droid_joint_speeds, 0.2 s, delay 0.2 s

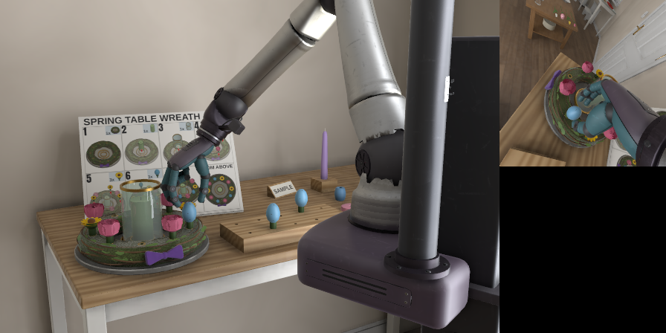R joints 32 33 30 103 31 39 -95, 523 47 921, 0 0 -100, 44 90 0, 42, tips 15 18 124, 24 74 126, 4 75 126, -10 42 58, -22 41 52. Torso joints 648. Base. Camera -348 844 1273, 64 -74 -23, -76 -65 -1

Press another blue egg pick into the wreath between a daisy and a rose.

[0.58, -0.34, 0.00, 0.41, 0.31, 0.04, -0.31, 0.42, 0.000, 0.000, 0.000, 0.000, 0.000, 0.000, 0.000, 0.000, 0.000, 0.000, 0.000, 0.005, 0.005, -0.014, 0.016, 0.000, 0.000, 0.000, 0.00]
